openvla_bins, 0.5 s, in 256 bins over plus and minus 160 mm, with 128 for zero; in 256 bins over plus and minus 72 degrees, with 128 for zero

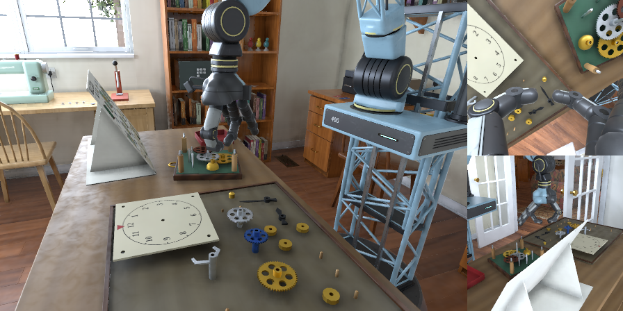R -25 -22 726, -3 93 36, 44 -31 84, 23, tips 0 -24 158, 30 124 157, 0 22 160, -30 125 157. Base. Camera 396, 2 -93 -38

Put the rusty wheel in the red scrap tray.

100 94 209 129 119 124 38 128 128 128 128 128 128 128 128 128 128 128 128 128 128 128
